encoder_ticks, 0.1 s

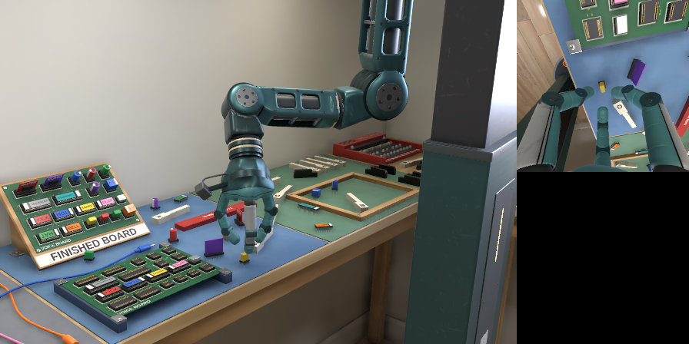R joints -52 -7 101 35 -91 100, 199 230 48, 4 -9 -99, 69 -71 9, 32, tips 0 -25 152, 21 12 152, -21 12 152. Torso joints 811. Base. Camera -404 1022 469, 57 -77 -28, -80 -60 2
1460,1967,3200,2441,1016,3184,32,0,-25,152,21,12,152,-21,12,152,811,0,0,2048

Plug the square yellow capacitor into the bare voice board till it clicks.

1508,1968,3180,2490,960,3045,32,0,-25,152,20,12,152,-21,12,152,811,0,0,2048
